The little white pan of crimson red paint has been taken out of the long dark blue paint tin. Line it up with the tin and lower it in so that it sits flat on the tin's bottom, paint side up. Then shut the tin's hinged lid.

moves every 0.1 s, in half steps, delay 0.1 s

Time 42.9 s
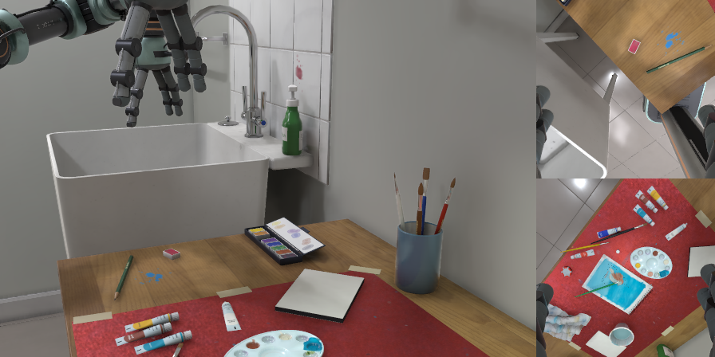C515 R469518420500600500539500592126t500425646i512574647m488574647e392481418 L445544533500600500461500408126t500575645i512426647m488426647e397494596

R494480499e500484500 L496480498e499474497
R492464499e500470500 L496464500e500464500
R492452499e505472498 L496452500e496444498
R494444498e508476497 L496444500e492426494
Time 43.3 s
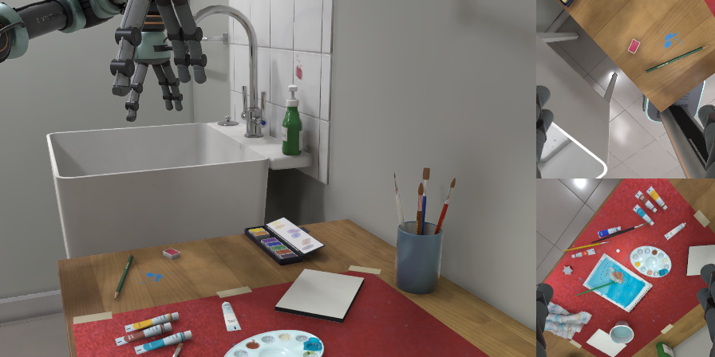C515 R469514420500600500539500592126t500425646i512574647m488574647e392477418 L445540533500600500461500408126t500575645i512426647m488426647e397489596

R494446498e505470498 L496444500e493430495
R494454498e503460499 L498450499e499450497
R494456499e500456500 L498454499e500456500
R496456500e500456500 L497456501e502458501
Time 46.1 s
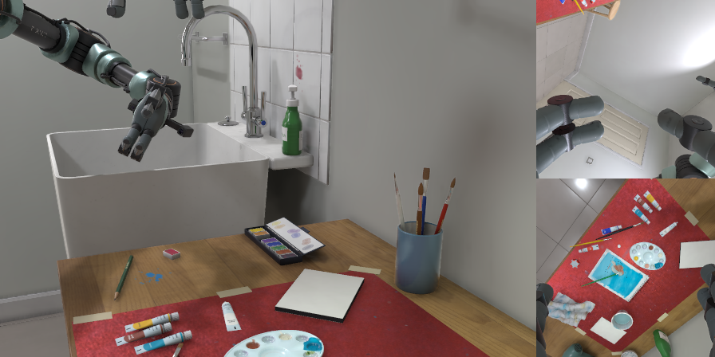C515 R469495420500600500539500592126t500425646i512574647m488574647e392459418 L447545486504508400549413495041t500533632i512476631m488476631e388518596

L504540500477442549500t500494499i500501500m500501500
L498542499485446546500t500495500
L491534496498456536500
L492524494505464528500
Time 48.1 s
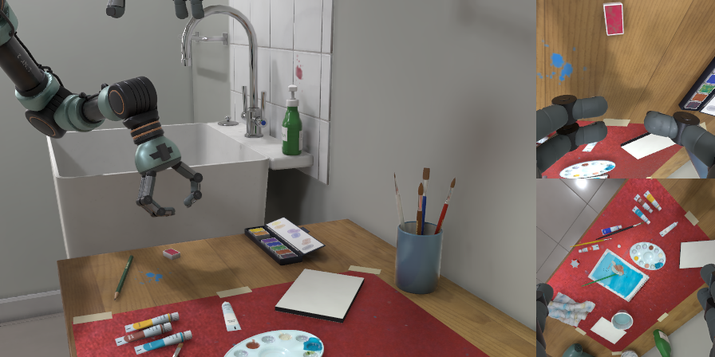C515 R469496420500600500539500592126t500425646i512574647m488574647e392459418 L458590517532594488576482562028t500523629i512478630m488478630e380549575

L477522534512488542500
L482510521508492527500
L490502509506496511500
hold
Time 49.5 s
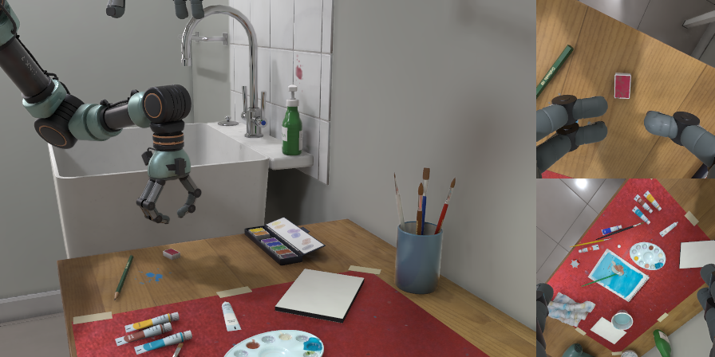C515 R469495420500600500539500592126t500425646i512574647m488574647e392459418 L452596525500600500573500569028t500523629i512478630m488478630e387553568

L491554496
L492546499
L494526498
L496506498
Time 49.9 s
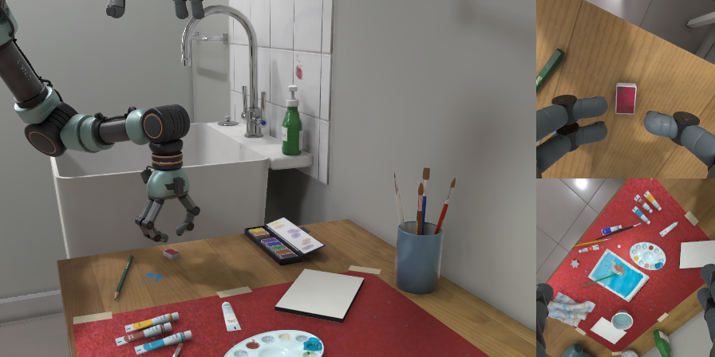C515 R469496420500600500539500592126t500425646i512574647m488574647e392459418 L451606525500600500573500569028t500523629i512478630m488478630e382557564

hold
hold
L498500499
L498504499
L498506499
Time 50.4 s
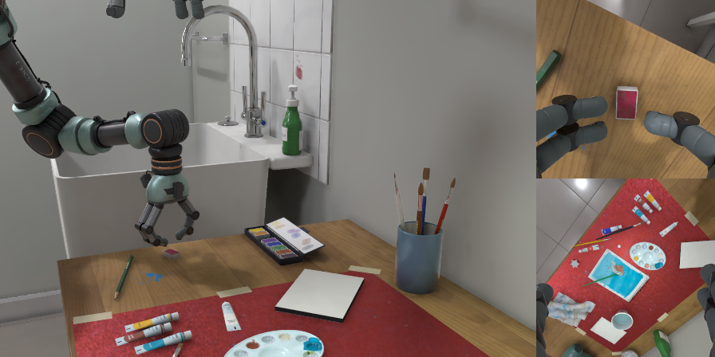C515 R469496420500600500539500592126t500425646i512574647m488574647e392459418 L451608525500600500573500569028t500523629i512478630m488478630e382557563

L498508499
L498508499
L498508499
L498508499
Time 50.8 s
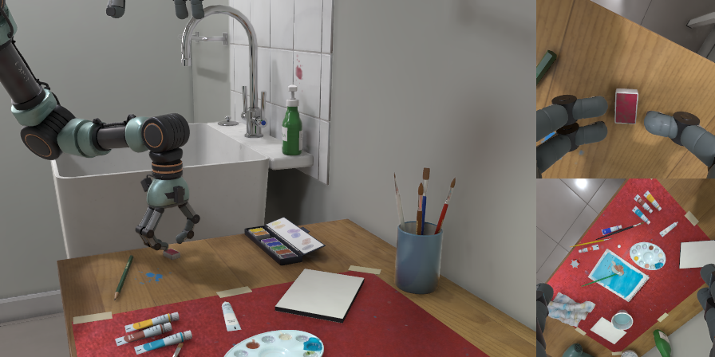C515 R469496420500600500539500592126t500425646i512574647m488574647e392459418 L451610525500600500573500569028t500523629i512478630m488478630e381558562

L498508499
L498508499
L498506499
L498506499
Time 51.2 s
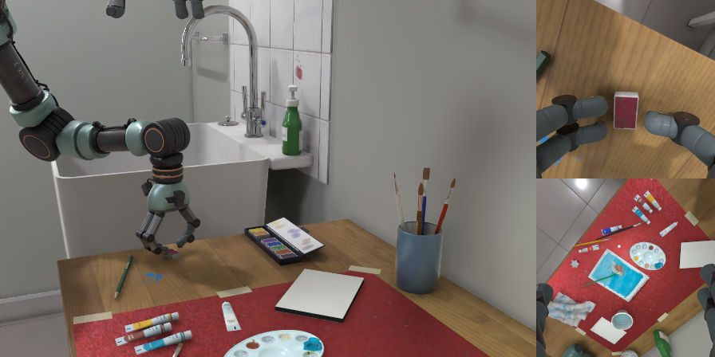C515 R469496420500600500539500592126t500425646i512574647m488574647e392459418 L451613525500600500573500569028t500523629i512478630m488478630e381559561

L498508499
L498508499
L498504499498502499500
L498502499
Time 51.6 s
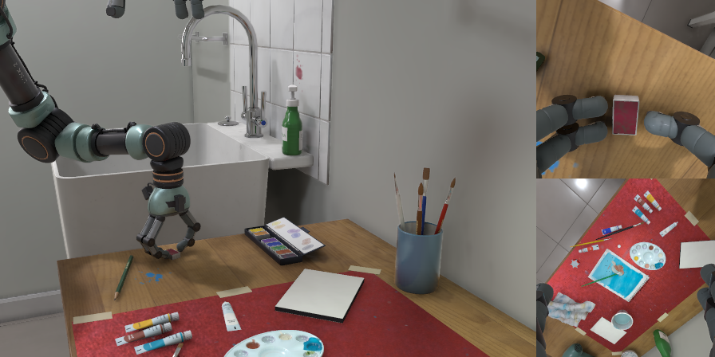C515 R469496420500600500539500592126t500425646i512574647m488574647e392459418 L452614525500600500573500569028t500523629i512478630m488478630e380559560

L497504501
L496504498
L496502498
L498502499
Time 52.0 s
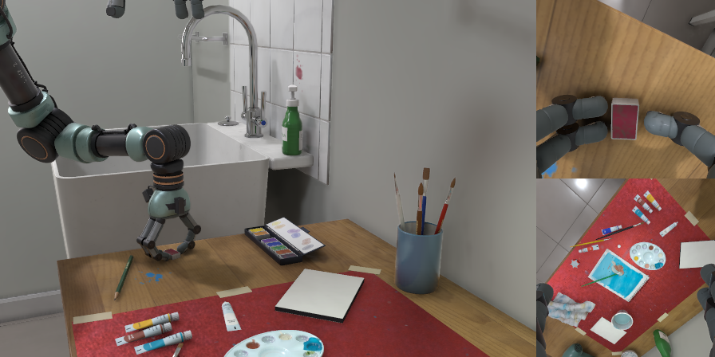C515 R469496420500600500539500592126t500425646i512574647m488574647e392459418 L452616525500600499573500568028t500523629i512478630m488478630e380559560

L498504499
L498498499
hold
hold
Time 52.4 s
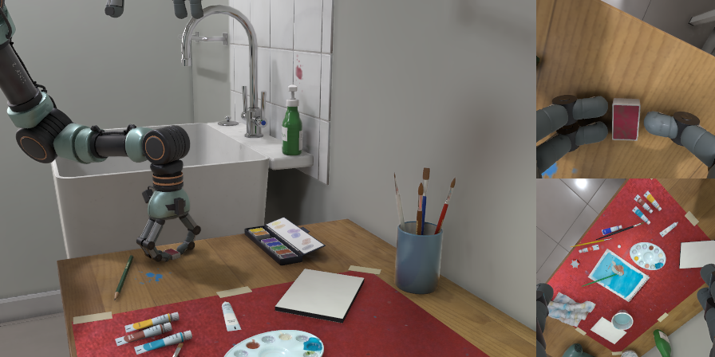C515 R469495420500600500539500592126t500425646i512574647m488574647e392459418 L451616525500600499573500568028t500523629i512478630m488478630e380559560

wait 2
Lt500500501
L496496498
L496490498502498501500t500498500i500501500m500502500
L496486498t500497498i500503499m500503499
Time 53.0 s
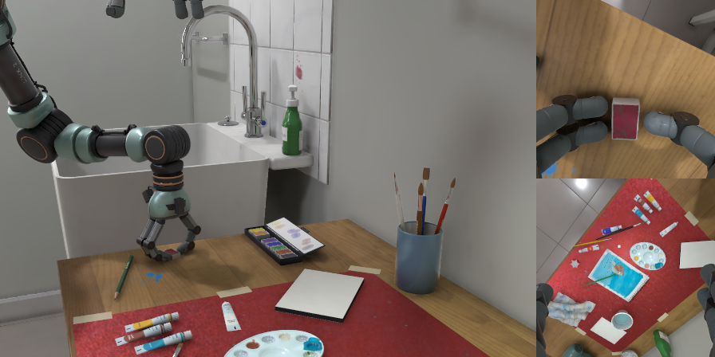C515 R469496420500600500539500592126t500425646i512574647m488574647e392459418 L452616525500600499573500568028t500523629i512478630m488478630e380559560

L496488498t500497498
L498492499501500498500t500498500i500503500m500503500
Lt500497501i500504501m500504501
Li500504501m500504501
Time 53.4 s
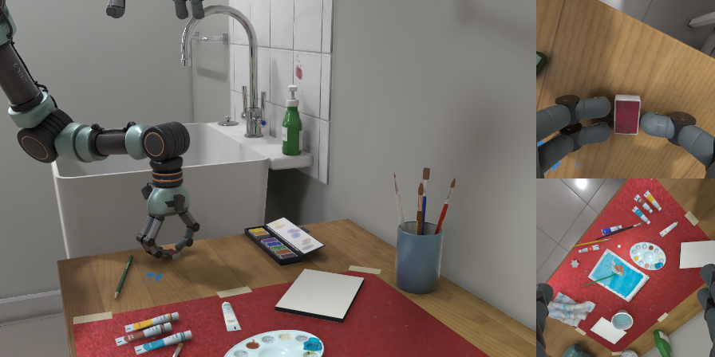C515 R469496420500600500539500592126t500425646i512574647m488574647e392459418 L451614524500600500573500569022t500520628i512481630m488481630e380559560

Lt500497501i500504501m500504501
Lt500497500i500505500m500505500
Lt500497500i500505500m500505500
Lt500500499i500501499m500501499
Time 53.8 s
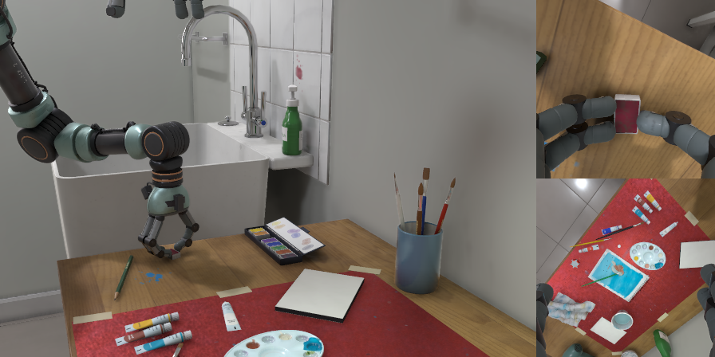C515 R469495420500600500539500592126t500425646i512574647m488574647e392459418 L451614524500600500573500569015t500517630i512485631m488485631e380559560

Lt500498498i500501499m500502499
Lt500497497i500501498m500502498
Lt500496498i500503499m500503499
hold
L498490499
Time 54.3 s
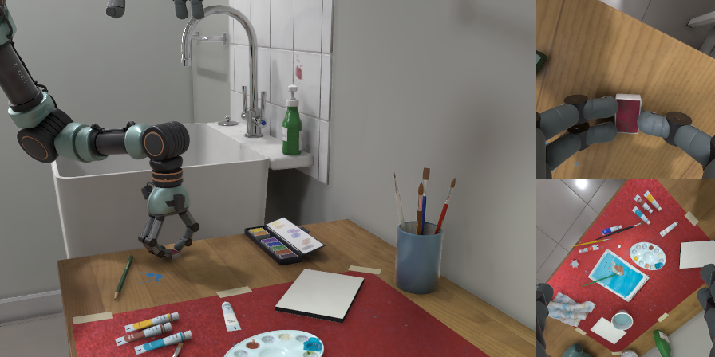C515 R469496420500600500539500592126t500425646i512574647m488574647e392459418 L451614524500600500573500569015t500518629i512486630m488486630e380559560

L500482500500498500500
L509468504500488500500
L518458508500474500500
L537456516500460500500
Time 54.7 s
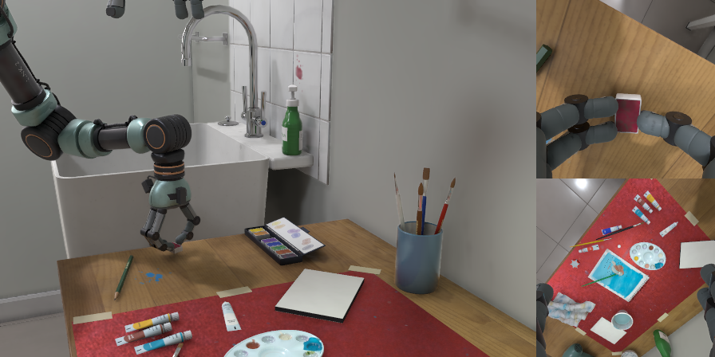C515 R469496420500600500539500592126t500425646i512574647m488574647e392459418 L453609525500600500568500573015t500518629i512486631m488486631e382558562

L557458524500450500500
L574466530500448500500
L582474533500448500500
L583478535500448500500
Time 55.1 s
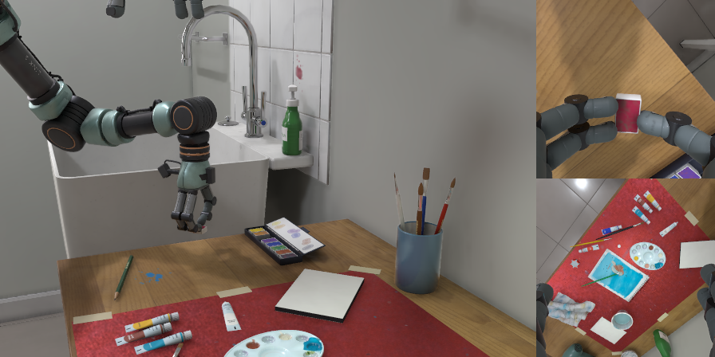C515 R469495420500600500539500592126t500425646i512574647m488574647e392459418 L464602530500600500542500591015t500518629i512486631m488486631e393553563

L586478537501446498500
L585478534501448498500
L582480533501448498500
L574482530503448499500
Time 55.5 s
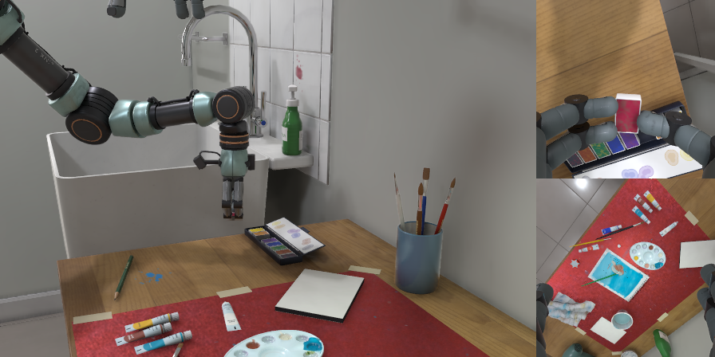C515 R469495420500600500539500592126t500425646i512574647m488574647e392459418 L486598539499600500499500600015t500518629i512486631m488486631e407548558

L561484526503450499500
L544486519501456498500
L528490512501468498500
L513492505501482498500
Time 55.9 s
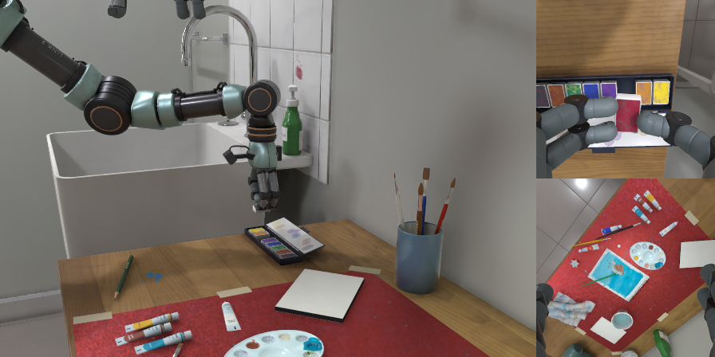C515 R469496420500600500539500592126t500425646i512574647m488574647e392459418 L498595544499600500465500594015t500518629i512486631m488486631e418542551

hold
hold
hold
hold
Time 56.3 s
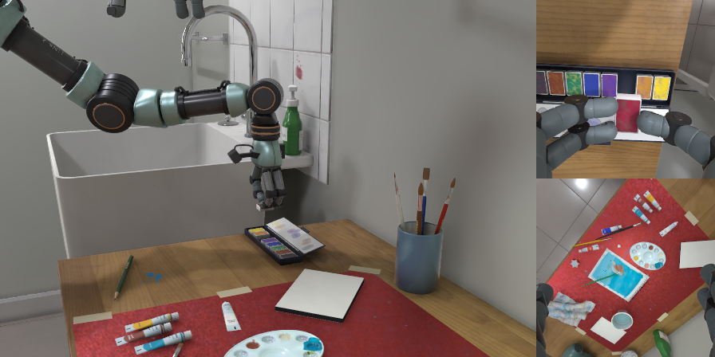C515 R469495420500600500539500592126t500425646i512574647m488574647e392459418 L499595544500600500460500592015t500518629i512486631m488486631e420540550

R492504499e503510499 L496502498
R492518499e503524499 L496514498e504516495
R492534499e503538499 L496532498e504532495
R492544499e497536501 L498542499e504540495
R492546499e497536501 L498544499e504542495
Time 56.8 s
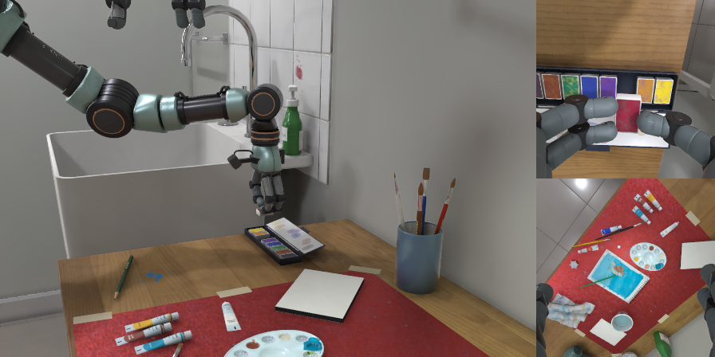C515 R469499420500600500539500592126t500425646i512574647m488574647e392462418 L499599544500600500460500592015t500518629i512486631m488486631e420544550

R492538499e503550499 L498534499e504538495
R492524499e508550497 L496522500e503530497
Re506528496
hold
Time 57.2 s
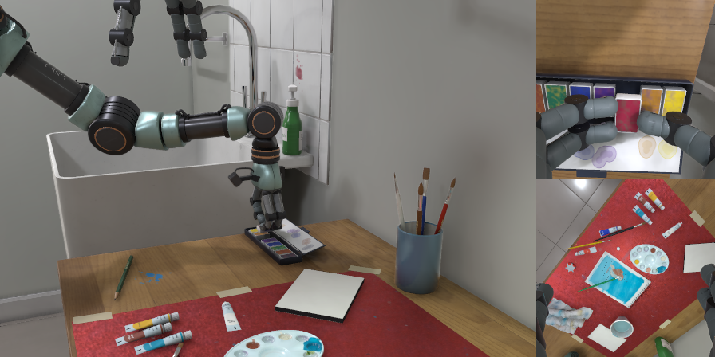C515 R469508420500600500539500592126t500425646i512574647m488574647e392471418 L499608544500600500460500592015t500518629i512486631m488486631e420553550

hold
hold
hold
hold
